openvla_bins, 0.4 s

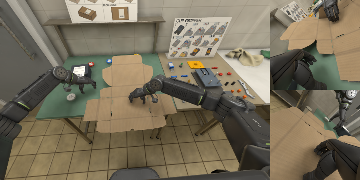R 15 73 682, -1 63 78, -99 -13 9, 61, tips 13 2 105, 17 76 105, 3 76 105, -10 77 102, -23 77 91. L -288 -1 703, 0 64 77, -80 46 -38, 61, tips 12 -3 104, 18 -76 106, 3 -76 105, -11 -77 102, -23 -78 90. Base. Camera 1438, 0 -64 -77

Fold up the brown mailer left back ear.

128 128 128 128 128 128 189 128 128 128 128 128 128 128 129 128 128 128 128 128 128 128 144 124 147 128 137 137 194 128 128 128 128 128 128 128 128 128 128 128 128 128 128 128 128 128 128
